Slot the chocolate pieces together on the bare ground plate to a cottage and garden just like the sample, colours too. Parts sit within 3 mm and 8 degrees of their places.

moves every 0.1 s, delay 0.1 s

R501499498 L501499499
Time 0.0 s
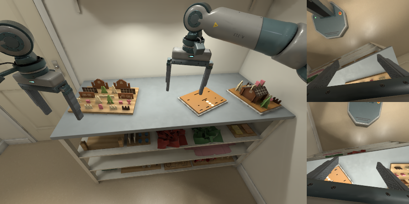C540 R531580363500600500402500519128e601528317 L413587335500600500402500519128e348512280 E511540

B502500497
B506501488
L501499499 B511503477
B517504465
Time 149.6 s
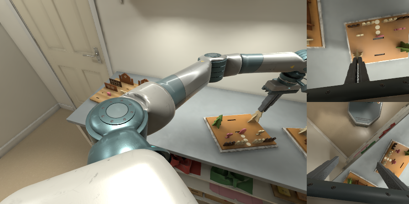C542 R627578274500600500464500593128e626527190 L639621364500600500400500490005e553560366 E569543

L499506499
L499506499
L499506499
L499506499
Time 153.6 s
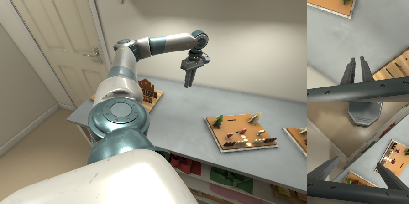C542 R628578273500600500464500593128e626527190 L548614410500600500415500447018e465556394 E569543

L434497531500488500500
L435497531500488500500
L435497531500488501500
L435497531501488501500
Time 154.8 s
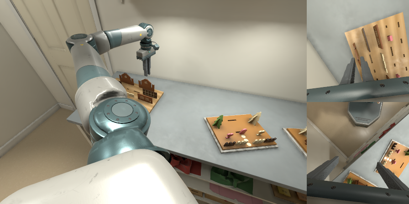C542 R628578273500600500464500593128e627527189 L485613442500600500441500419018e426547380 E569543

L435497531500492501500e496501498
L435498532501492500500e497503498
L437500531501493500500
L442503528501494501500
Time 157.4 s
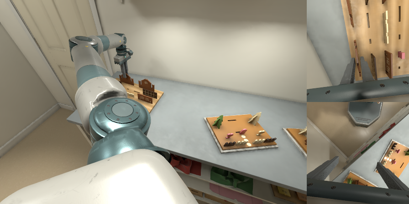C542 R628578273500600500464500593128e627527189 L444630463499600500455500411018e427549380 E569543

hold
L500499498
L500498498
L500493498
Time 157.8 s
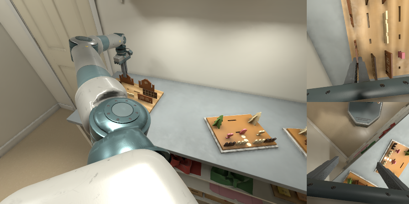C542 R628578273500600500464500593128e627527189 L444630463500600500455500411005e427549380 E569543

L500486498
L500473498e499500499
L501461497
L505448495501499500500
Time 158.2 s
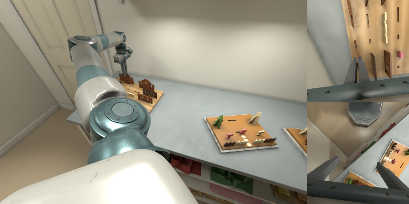C542 R628578273500600500464500593128e627527189 L444627463500600500455500411005e426549380 E569543

L511439492
L521437486500499500500
L531441480500498500500e500494500
L542452474500497500500
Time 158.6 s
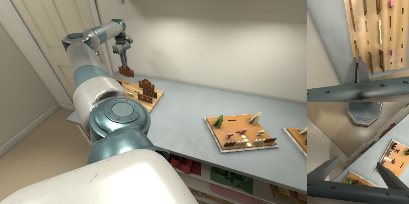C542 R628578273500600500464500593128e627527189 L448609461500600501456501410005e424546378 E569543

L551463469500496500500
L557475466499496500500
L560485463499496500500
L562494462499495500500
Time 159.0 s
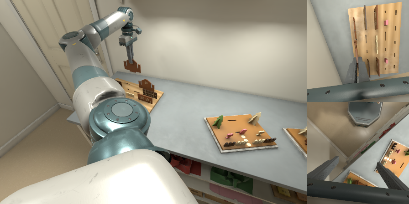C542 R628579273500600500464500593128e627527189 L463596453500600501460501409005e423545378 E569543

L562501462499494499500
L562505462499494499500e517507511
L562508462499494499500
L563509462500494499500
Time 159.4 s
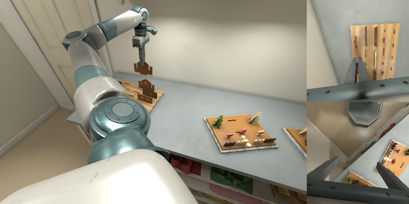C542 R628579273500600500464500593128e627527190 L483595441499600501465501406005e426545380 E569543

L562510462500493499500
L562510462499493499500
L561510462499493500500
L561510463499493500500
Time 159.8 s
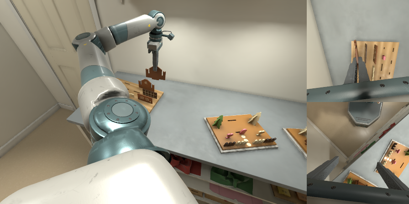C542 R628579273500600500464500593128e627527190 L503599430500600501472501404005e433547384 E569543

L562510463500493500500
L562509463500493499500
L561509462500493499500
L561509462500493499500
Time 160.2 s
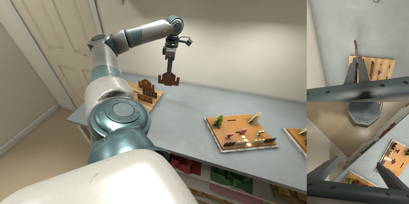C542 R628579273500600500464500593128e627527189 L524603418499600501480500402005e445551389 E569543

L561510463500492499500
L561510463500493500500
L561510463500493500500e559512509
L561509463500493500500
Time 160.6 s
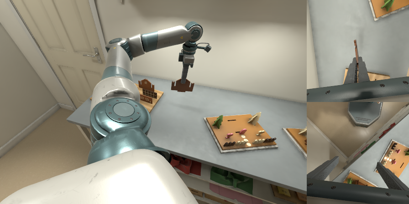C542 R628579273500600500464500593128e627527190 L544606406500600500489500401005e462555393 E569543

L561509463500493499500
L561509463500493499500
L561509463500494499500
L562509463500494499500
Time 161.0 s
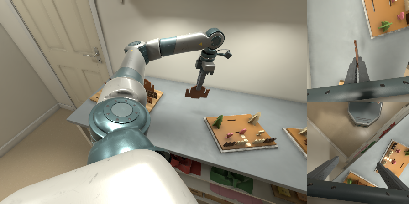C542 R628579273500600500464500593128e626527190 L564610395499600500497500400005e481559395 E569543

L562509463500494499500
L562509463500495499500
L561509463500495500500
L560511463500495500500
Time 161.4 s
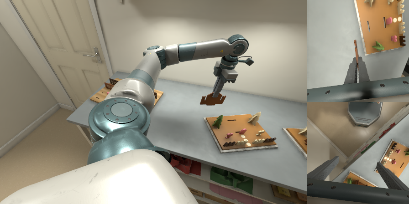C542 R628579274500600500464500593128e626527190 L585613383500600500503500400005e502563392 E569543

L560513463500495499500
L553516467
L544519473501498499500
L528520482
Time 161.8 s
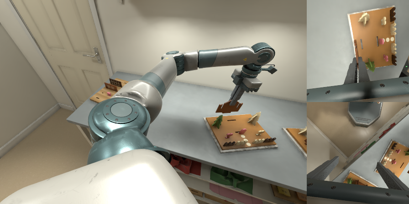C542 R628579274500600500464500593128e626527190 L604618372499600499509499400005e522566386 E569543

L515519489
L505513495500499499500
hold
hold
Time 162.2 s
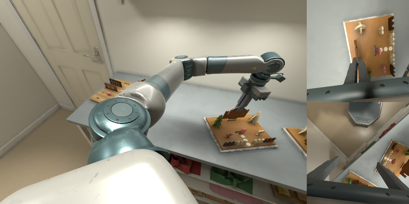C542 R627579274500600500464500593128e626527190 L611625368500600500510500400005e528569382 E569543

hold
hold
hold
L499499499
